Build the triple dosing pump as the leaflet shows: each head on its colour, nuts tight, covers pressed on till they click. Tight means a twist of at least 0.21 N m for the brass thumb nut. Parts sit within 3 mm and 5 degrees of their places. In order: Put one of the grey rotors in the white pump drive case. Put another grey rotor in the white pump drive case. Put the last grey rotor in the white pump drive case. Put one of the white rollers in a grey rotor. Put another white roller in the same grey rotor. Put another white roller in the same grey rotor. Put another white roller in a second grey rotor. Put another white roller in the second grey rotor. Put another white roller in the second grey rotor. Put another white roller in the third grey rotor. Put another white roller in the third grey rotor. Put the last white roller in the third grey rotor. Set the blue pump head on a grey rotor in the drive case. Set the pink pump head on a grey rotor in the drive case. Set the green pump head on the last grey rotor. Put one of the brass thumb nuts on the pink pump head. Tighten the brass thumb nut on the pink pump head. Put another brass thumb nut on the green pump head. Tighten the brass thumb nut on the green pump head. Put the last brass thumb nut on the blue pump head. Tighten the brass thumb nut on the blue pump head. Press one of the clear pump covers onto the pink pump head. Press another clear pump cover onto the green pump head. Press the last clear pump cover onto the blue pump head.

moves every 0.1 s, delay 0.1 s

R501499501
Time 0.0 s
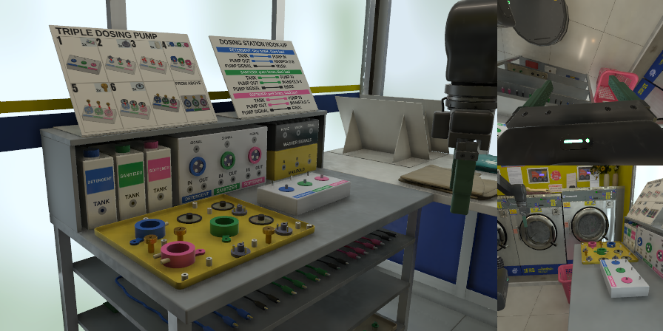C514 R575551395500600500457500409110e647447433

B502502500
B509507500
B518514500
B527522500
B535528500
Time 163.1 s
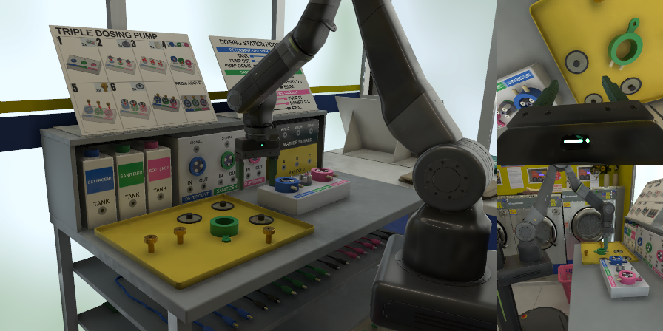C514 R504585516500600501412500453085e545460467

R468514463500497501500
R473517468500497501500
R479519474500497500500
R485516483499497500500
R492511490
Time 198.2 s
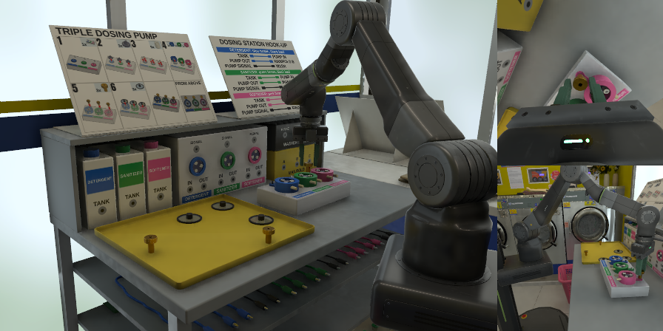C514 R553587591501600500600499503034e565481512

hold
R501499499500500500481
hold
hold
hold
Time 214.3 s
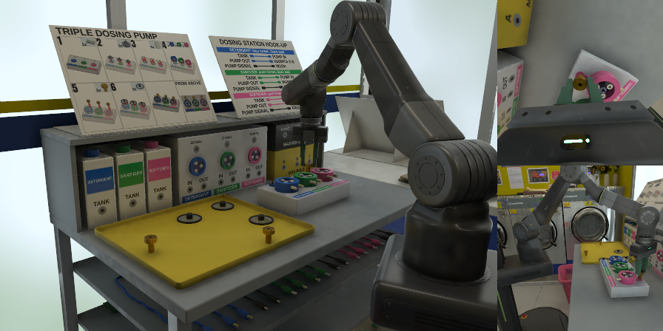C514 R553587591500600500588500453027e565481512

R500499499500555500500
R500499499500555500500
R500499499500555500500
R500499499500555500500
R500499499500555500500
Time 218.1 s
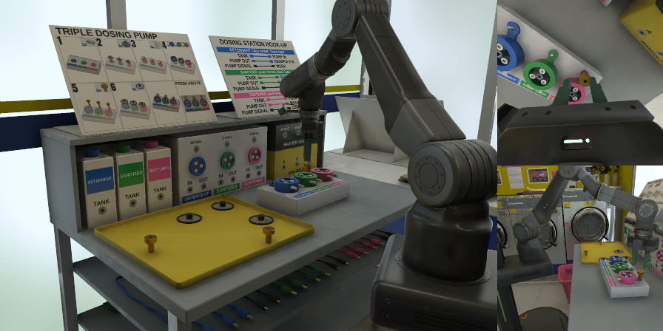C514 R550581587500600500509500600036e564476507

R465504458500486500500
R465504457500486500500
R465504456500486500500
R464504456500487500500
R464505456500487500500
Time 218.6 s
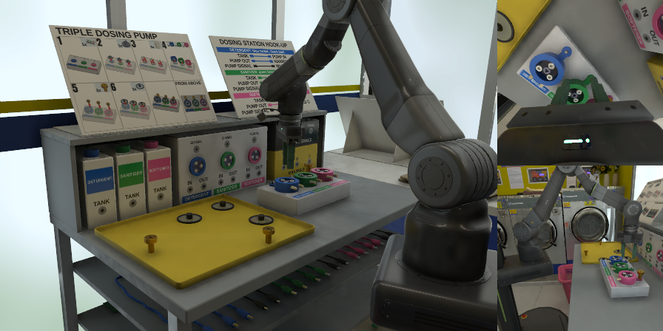C514 R529583564500600500481500598041e554468492

R464504457500486500500
R465504457500486500500
R465504457499486500500
R465504456499486501500
R465505457500486501500
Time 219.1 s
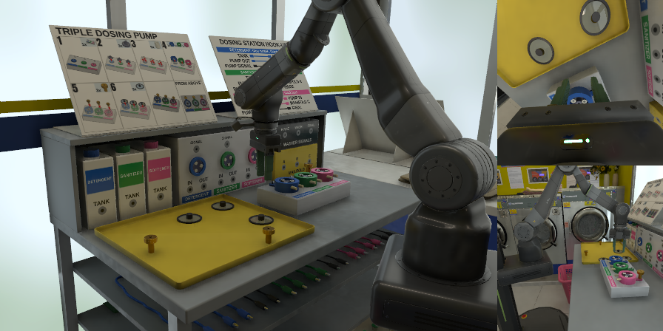C514 R510586541501600500457500590041e546465480

R465505457500487500500
R464505457500487500500
R464504456499486500500
R465504456499486501500
R465504457500486501500
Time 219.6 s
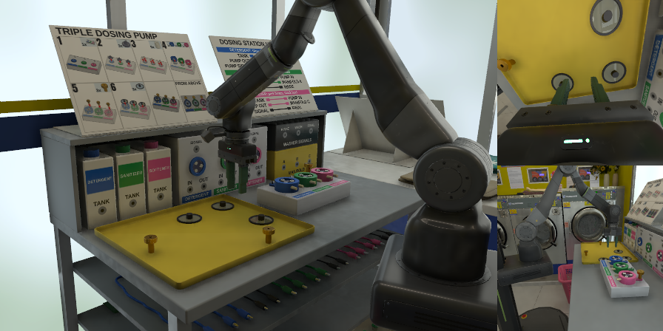C514 R492588521501600500437500578041e538465471

R465505457500486501500
R464504457500486500500
R465504458500487500500
R465505458499487500500
R465505458499486501500
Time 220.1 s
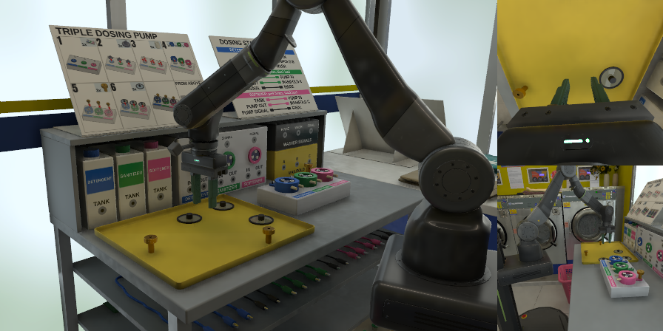C514 R473591498500600501419500559041e528468459

R465505457500486501500
R466504457500486500500
R469503461500486500500
R473503468499486501500
R481502477499487501500
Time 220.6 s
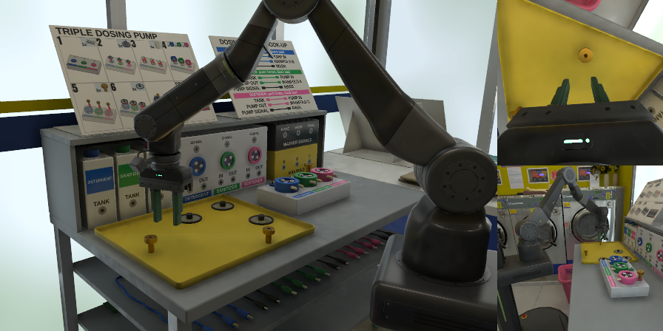C514 R454594476501600501407500536041e519474448

R488501485500488500500
R495500493500492500500
R499500498
hold
hold
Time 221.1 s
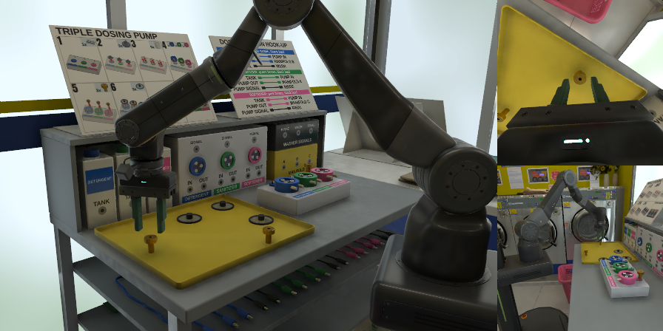C514 R448595468500600500402500520041e515477444

hold
hold
R502499502
hold
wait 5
R501506500
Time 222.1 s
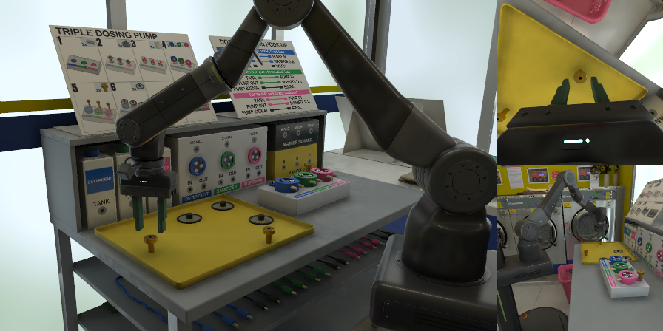C514 R448595469500600500402500520041e516477444

R501513499
R501514499
R500510500
R501506500
hold
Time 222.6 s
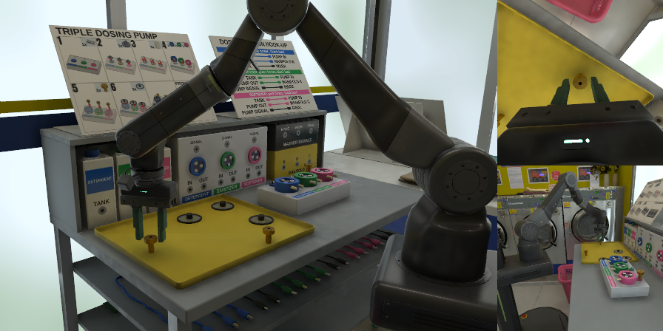C514 R448601469500600500402500520041e513480444

hold
R501499500500500501473
hold
hold
hold
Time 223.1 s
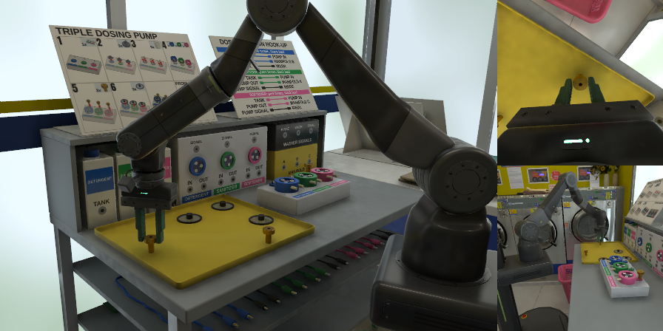C514 R448601469499600500402499520027e513479444

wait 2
R501490501
R503481503500499500500
R509477510500493500500
R517481519500487500500
R526486531500484500500
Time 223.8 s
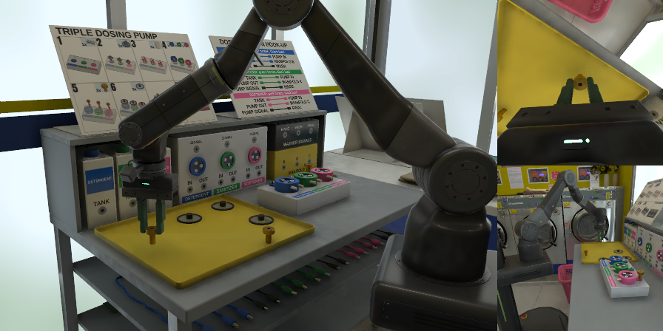C514 R450595470499600500401499516027e516476445

R533489539500482500500
R537490543500481499500
R537490544500481499500
R537491544500481500500
R537491543500481500500
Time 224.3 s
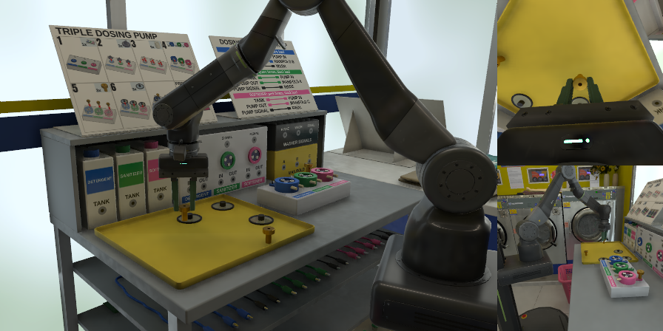C514 R466589490500600500401500483027e526469455

R537491543501482500500
R536491543501482500500
R536491543501481499500
R537490543500481499500
R537490543500481500500
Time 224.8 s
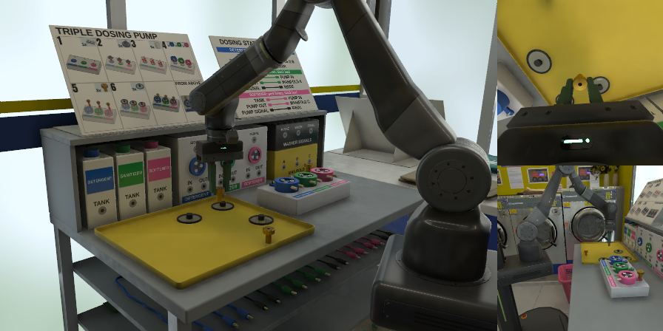C514 R485585514500600500413499451027e537464467

R536490543501481500500
R536491542501481500500
R536491542501481500500
R537491543500481500500
R536491543500481499500
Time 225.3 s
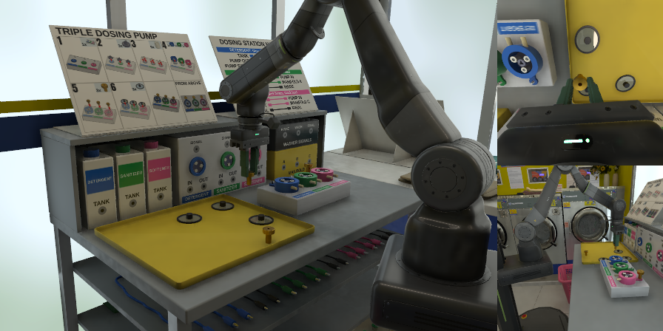C514 R505580537499600499436499424027e547463477

R536491542501481499500
R536491542501481500500
R536490542501481500500
R536491542500481500500
R533494538501481500500
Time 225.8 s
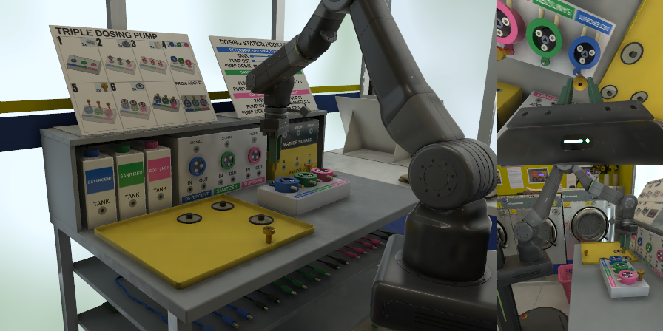C514 R524575560500600499466499406027e555466489

R528497533501481500500
R520501522501481499500
R512504513501483499500
R505504505500489500500
hold
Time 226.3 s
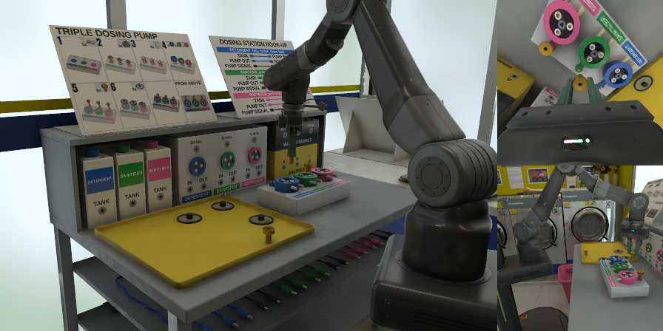C514 R537575575500600500500500400027e560470498

hold
hold
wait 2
R500499497
hold
R500498497
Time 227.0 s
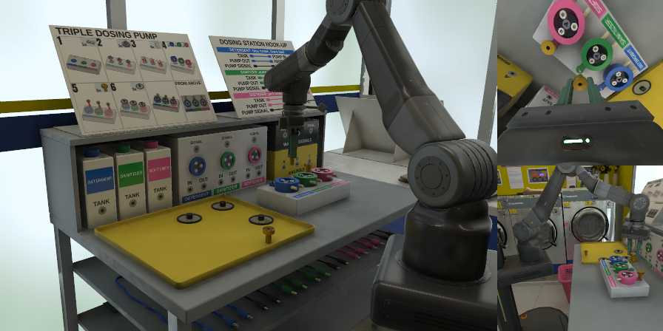C514 R537576575500600499503499400027e560470499

hold
hold
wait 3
R500506500
R500513500501500500500
R500516500
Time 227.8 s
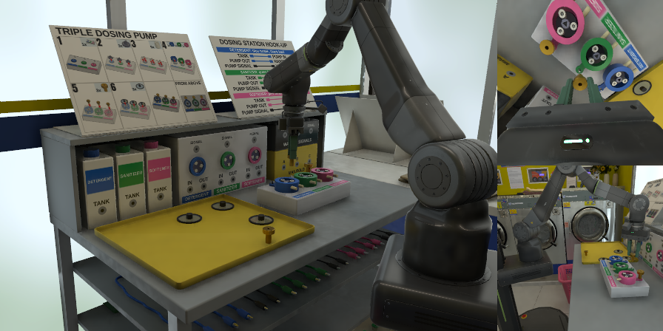C514 R537578575500600499503499400027e559471499

R501515499
R501513499
R501510499
R500506499
R500504498
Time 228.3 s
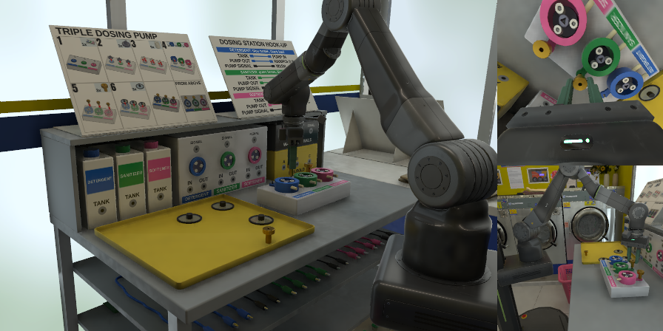C514 R537585576500600500503500400027e558474502

R500503499
R500503499
hold
hold
R500501499500522500500
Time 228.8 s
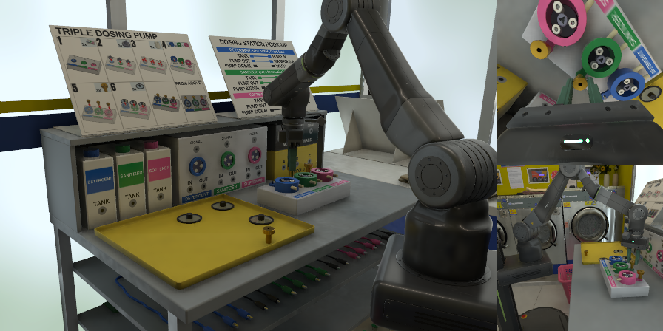C514 R537586576500600500503500400027e557474502

R500501499500545500500
R500501499500554500500
R500501499500555500500
R500501499500556500500
R500502499500556500500
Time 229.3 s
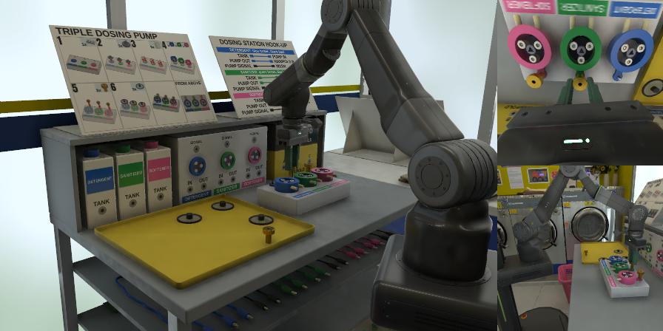C514 R537586576500600500429500429027e557475502

R500502499500555500500
R500502499500555500500
R500502499500555500500
R500502499500556500500
R500502499500556500500
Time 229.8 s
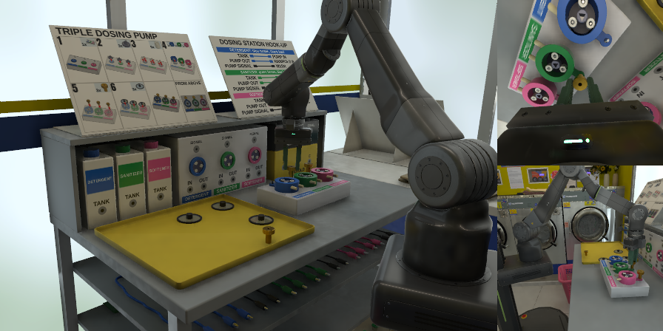C514 R537586576500600500405500532027e557475502

R500502499500555500500
R500502499500555500500
R500502499500556500500
R500502499500556500500
R500502499500555500500
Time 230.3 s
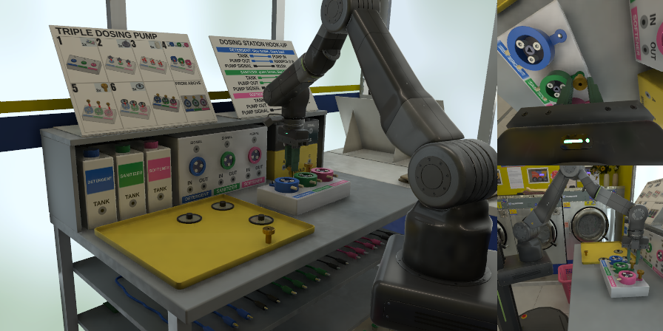C514 R537586576500600500467500595027e557475502

R500502499500555500500
R500502499500555500500
R500502499500556500500
R500502499500552500514
R500502499500533500507
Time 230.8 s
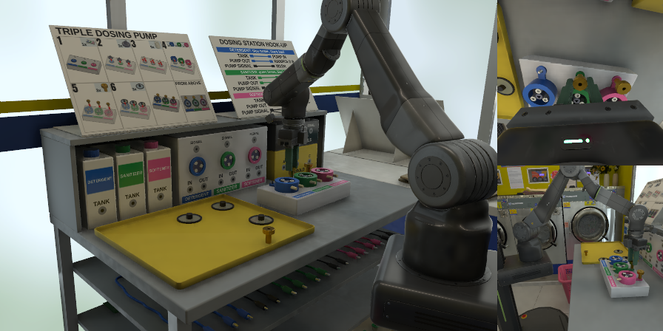C514 R537586576500600500569500573027e557475503

hold
hold
hold
hold
hold
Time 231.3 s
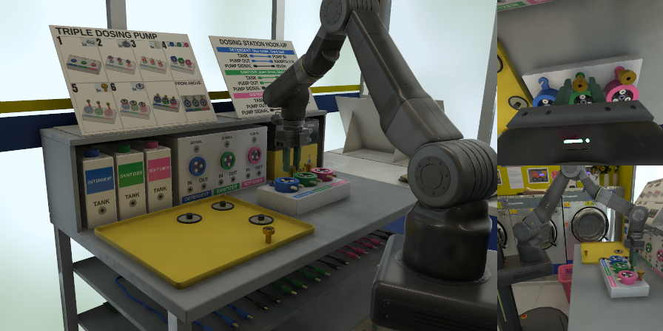C514 R537587576500600499576500565034e557475503

hold
hold
R501499499500478500500
R501499499500455501500
R500499499500445501500
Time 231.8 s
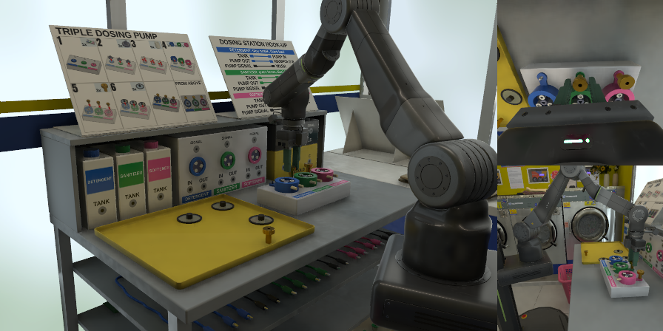C514 R537587576500600499560500580034e557475503

R500498499501445500500
R500498499501445500500
R501499499500444500500
R501499499500444500500
R501499499500444500500
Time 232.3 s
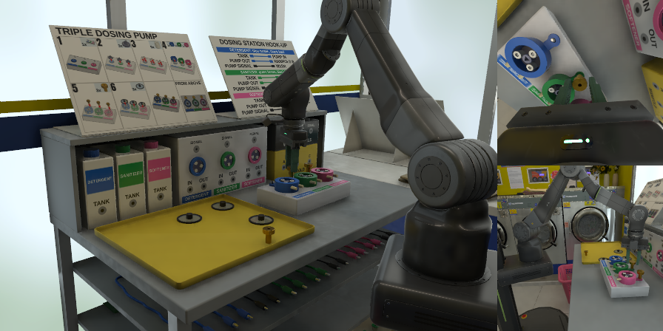C514 R537587576500600500463500593034e557475503

R500499498500444500500
R500499499500445500500
R500499499500445500500
R501499499500444500500
R501499498500444500500
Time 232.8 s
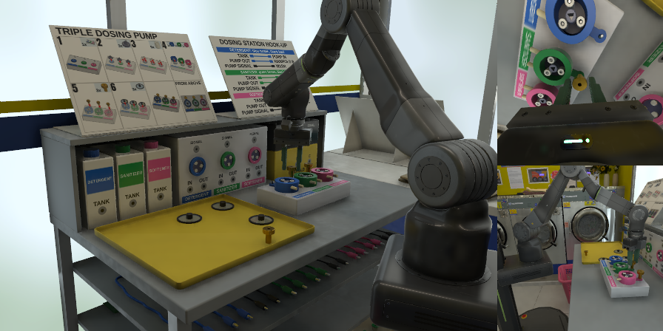C514 R537587576500600500401500516034e557475503

R501499498500445500500
R500498499501445500500
R500498499501444500500
R500499499500444500500
R500499499500444500500
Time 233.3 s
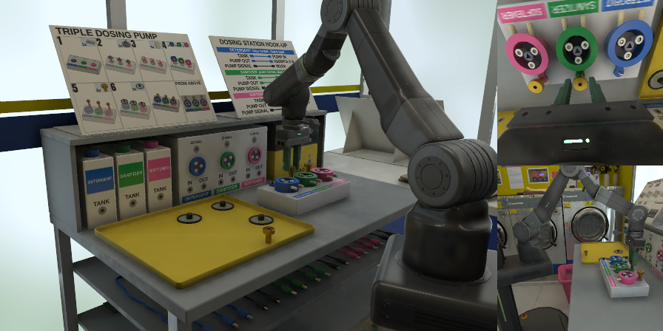C514 R537587576500600500435500424034e557474502

R501499499500445500500
R501498499500445500500
R501499499500444500500
R500499499501444500500
R500499498501445500500
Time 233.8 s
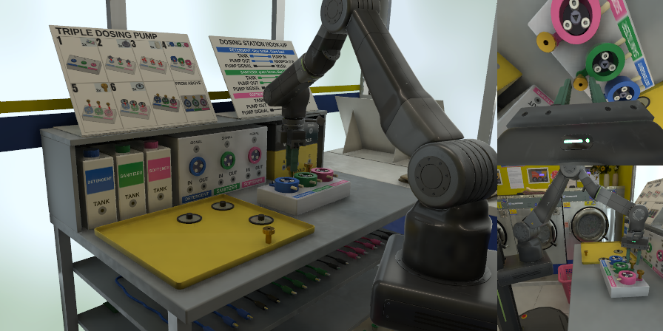C514 R537587576500600500541500409034e558475502

R500499498500445500500
R501499499500444500500
R501499499500444500500
R500498499500444500500
R500498499500448500500
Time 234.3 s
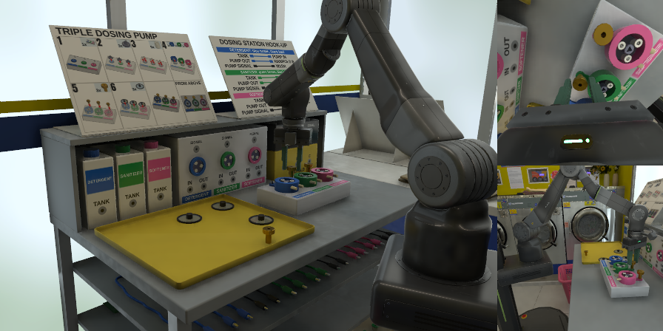C514 R537586576500600500599500489034e557475502

R500499499501467500500
hold
hold
R501499499500500500481
hold
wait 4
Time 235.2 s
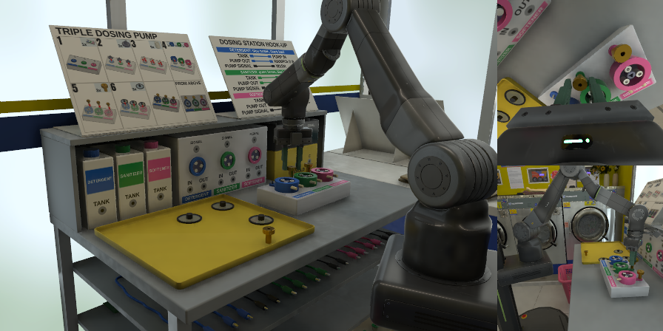C514 R537586576500600500598500518034e557474502

hold
hold
hold
hold
R500499498500523501500
R500499498500546501500
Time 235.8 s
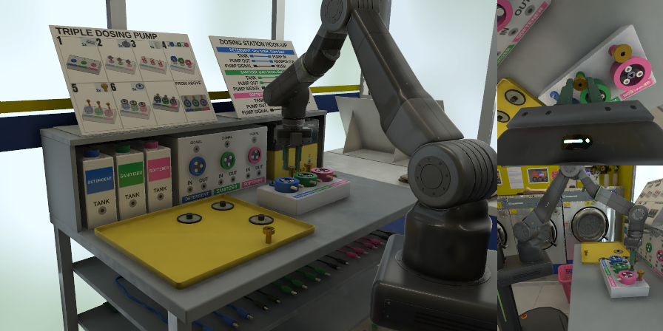C514 R537586576500600500599500514027e557474502

R500499499500555500500
R500499499500555500500
R500499499500556501500
R500499499500556500500
R500499499500556500500
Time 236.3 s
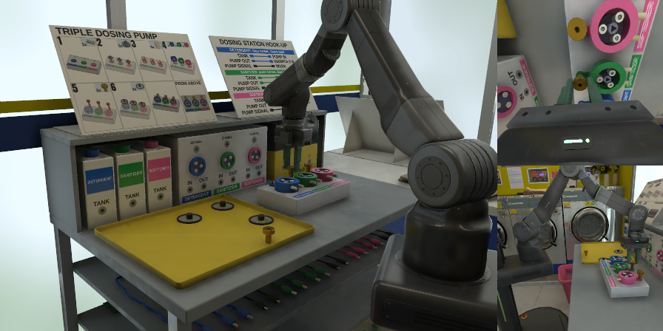C514 R537586576500600500556500417027e557475502

R500499499500555500500
R500499499500555500500
R500499499500556500500
R500499499500556500500
R500499499500556500500
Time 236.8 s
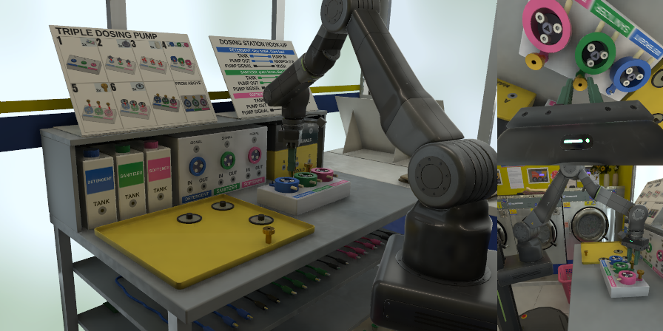C514 R537586576501600500468500405027e557475502

R500499499501556500500
R500499500501556500500
R500499500500555500500
R500499500500555500500
R500499500501556500500
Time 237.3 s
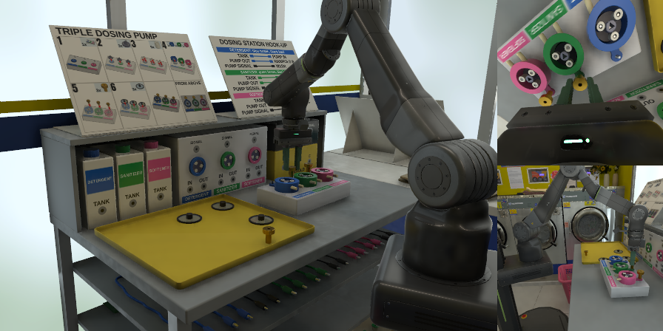C514 R537587575500600499401500488027e557475503

R500499500501556500500
R500499500501556500500
R500499500501556500500
R501499500500555500500
R501500500500555500500
